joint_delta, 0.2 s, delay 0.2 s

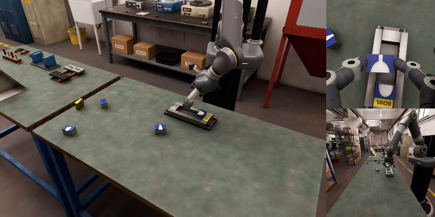R joints 13 26 12 124 147 -62 71, 449 -166 123, -16 -53 -83, -95 30 -1, 43, tips 0 -34 176, 30 97 175, 0 32 178, -30 97 175. Torso joints 804. Camera 1383 -95 708, -81 -17 -56, -19 98 -2

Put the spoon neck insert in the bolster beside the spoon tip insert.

R466545495495522498575485t500524491i500498501m500463485r500499501
